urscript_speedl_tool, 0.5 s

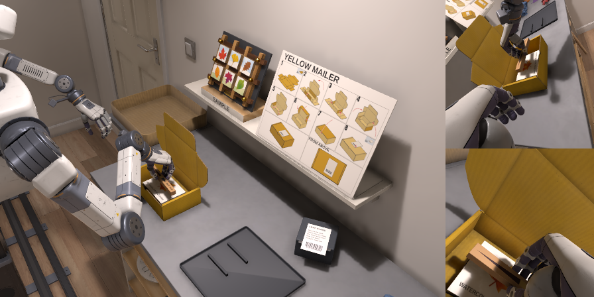R -237 978 1209, 0 100 0, 80 0 59, 15, tips 15 28 124, 21 59 125, 3 58 125, -12 58 122, -27 54 109. L -504 911 1389, 9 100 -3, -91 9 41, 50, tips 15 -14 124, 21 -79 126, 4 -79 125, -12 -80 122, -27 -82 109. Base. Camera 1899, 0 58 81, 100 1 0

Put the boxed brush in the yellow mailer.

speedl(in_tool([0.015, 0.008, 0.076, 0.00, 0.00, 0.00]), a=5) # right
rq_move(253) # right
set_thumb([0.000, 0.000, 0.000]) # right
set_index([0.000, 0.000, 0.000]) # right
set_middle([0.000, 0.000, 0.000]) # right
set_ring([0.000, 0.000, 0.000]) # right
set_little([0.000, 0.000, 0.000]) # right
speedl(in_tool([0.000, 0.000, 0.000, 0.00, 0.00, 0.00]), a=5) # left
rq_move(122) # left
set_thumb([0.000, 0.000, 0.000]) # left
set_index([0.000, 0.000, 0.000]) # left
set_middle([0.000, 0.000, 0.000]) # left
set_ring([0.000, 0.000, 0.000]) # left
set_little([0.000, 0.000, 0.000]) # left
set_base([0.000, 0.000, 0.000])
